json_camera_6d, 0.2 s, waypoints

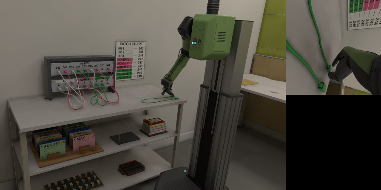R 233 -4 2005, 60 55 58, -50 -30 81, 11, tips 16 28 123, 16 65 125, 6 43 74, -10 40 66. Base. Camera 1352, 7 -95 -30
{"arm": {"position": [0.233, -0.004, 2.005], "rotation": [-0.621, 0.778, -0.095, -0.502, -0.302, 0.810], "gripper": 0.011, "thumb": [0.016, 0.028, 0.123], "index": [0.016, 0.065, 0.125], "middle": [0.006, 0.043, 0.074], "ring": [-0.010, 0.040, 0.066]}, "base": [0.000, 0.000, 0.000]}

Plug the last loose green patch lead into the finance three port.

{"arm": {"position": [0.234, 0.004, 2.008], "rotation": [-0.628, 0.771, -0.102, -0.497, -0.297, 0.816], "gripper": 0.008, "thumb": [0.015, 0.029, 0.124], "index": [0.016, 0.065, 0.125], "middle": [0.006, 0.043, 0.074], "ring": [-0.010, 0.040, 0.066]}, "base": [0.000, 0.000, 0.000]}
